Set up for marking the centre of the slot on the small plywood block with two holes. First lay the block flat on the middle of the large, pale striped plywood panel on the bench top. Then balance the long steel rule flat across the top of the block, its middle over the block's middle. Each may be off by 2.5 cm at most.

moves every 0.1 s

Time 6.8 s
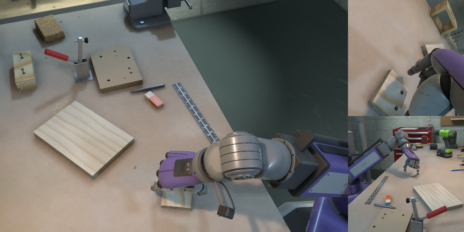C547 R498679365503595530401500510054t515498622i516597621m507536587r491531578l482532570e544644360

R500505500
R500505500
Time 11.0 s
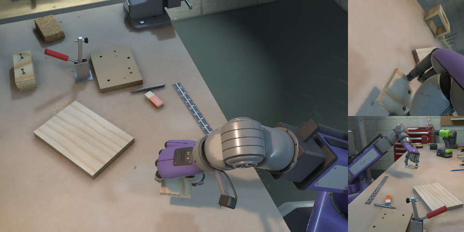C547 R498669365503595530401500510033t515510622i514583623m507532569r492529564l483531557e543635359

hold
hold
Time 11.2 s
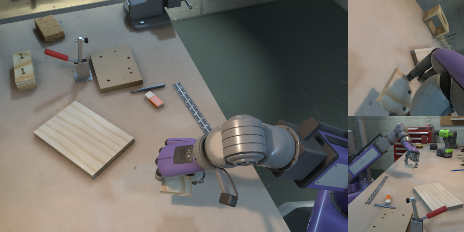C547 R498668365503595530401500510033t515510622i514583623m507532569r492529564l483531557e543634359

hold
R491494505500497500500
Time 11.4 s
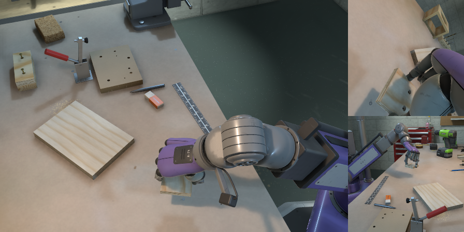C547 R498668365503595530400500510033t515510622i514583623m507532569r492529564l483531557e543634359

R480490509500493500500
R468489515500490500500
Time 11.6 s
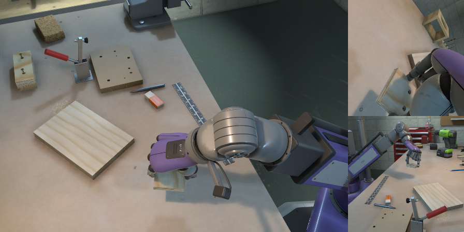C547 R493666367502595530400500504033t515510622i514583623m507532569r492529564l483531557e540633361

R460492519500487500500
R455496524500486501500
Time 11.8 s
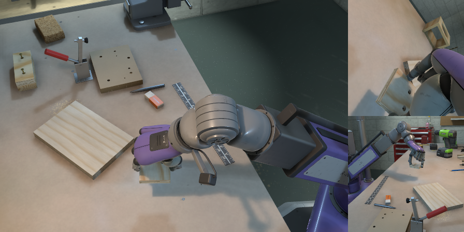C547 R484665371499595530400501495033t515510622i514583623m507532569r492529564l483531557e534631366

R453498527499485501500t500520497l501500500
R453500530500484501500
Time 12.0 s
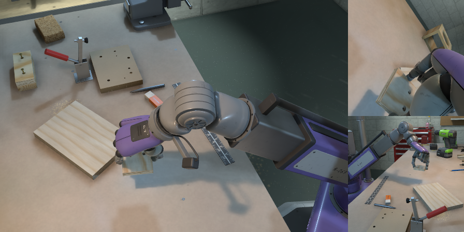C547 R475665377496596529401501485033t514510622i514583623m507532569r492529564l483531557e526630372

R454501531500484501500
R455503533500485501500
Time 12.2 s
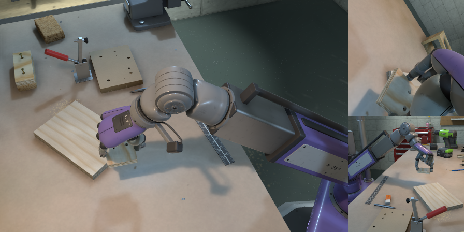C547 R465665383493595529403501474032t514510622i514583623m507532569r492529564l483531556e518629379

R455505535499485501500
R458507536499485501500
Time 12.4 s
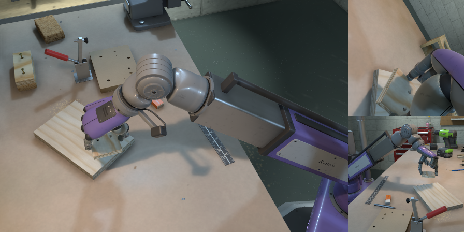C547 R456666389490596528407501464032t514510622i514583623m507532569r492529564l483531556e510630388

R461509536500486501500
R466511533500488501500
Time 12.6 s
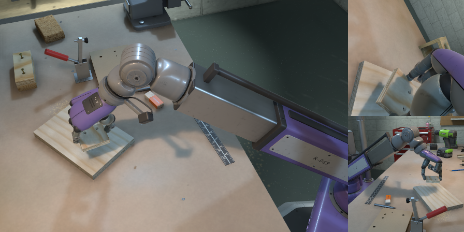C547 R448668396488596527410501456032t514510622i514583623m507532569r492529564l483531556e502631396

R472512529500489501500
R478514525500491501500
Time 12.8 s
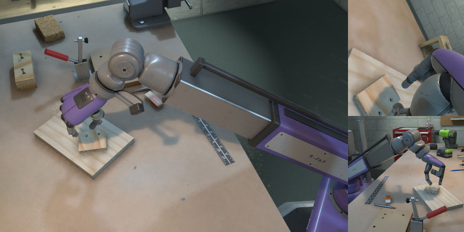C547 R443671402485596526414500449006t514527620i516565622m507532569r492529564l483531556e496633403

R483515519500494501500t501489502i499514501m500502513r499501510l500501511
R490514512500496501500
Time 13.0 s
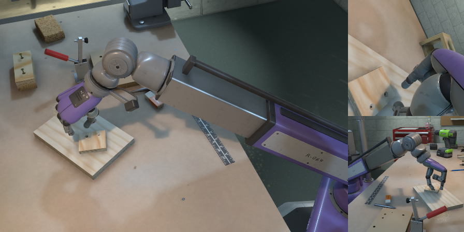C547 R439674405484596525416500446015t515522621i515572623m507533576r492529569l483531561e492635408

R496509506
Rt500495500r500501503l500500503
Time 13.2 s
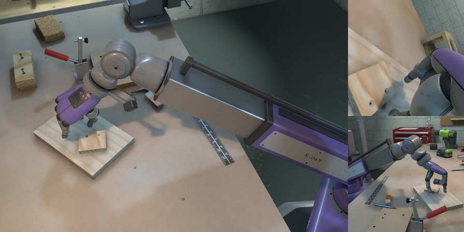C547 R439676406483595525417500445028t515514622i515580623m507534582r492530575l483532566e491637409

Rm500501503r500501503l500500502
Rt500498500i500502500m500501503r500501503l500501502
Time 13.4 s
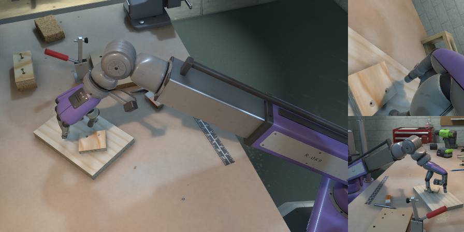C547 R439676406483595525417500445029t515514622i515581623m507535583r492531576l483532567e491638409

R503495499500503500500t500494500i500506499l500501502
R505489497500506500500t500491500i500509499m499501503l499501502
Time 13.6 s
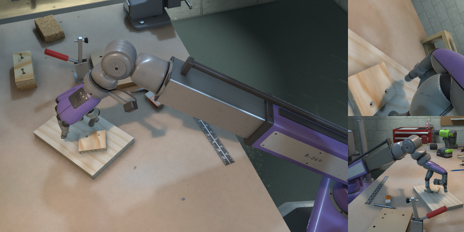C547 R439675406484595525415500447034t515511622i515585623m507535585r492531578l483532568e491637409

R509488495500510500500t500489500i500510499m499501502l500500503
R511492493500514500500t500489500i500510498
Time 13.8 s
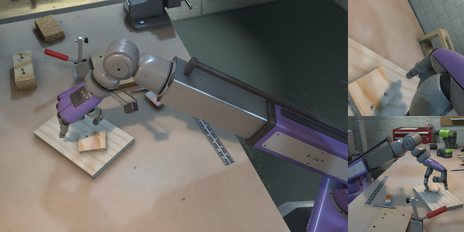C547 R441673404486595526411500454045t515504622i515591622m506536586r492531578l482532570e493635406

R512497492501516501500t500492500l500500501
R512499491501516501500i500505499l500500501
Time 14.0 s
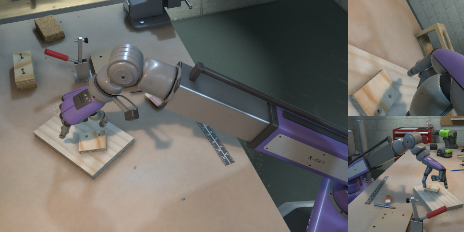C547 R443673403489595528407500464052t515499622i515596621m506536587r492531579l482532570e495635402

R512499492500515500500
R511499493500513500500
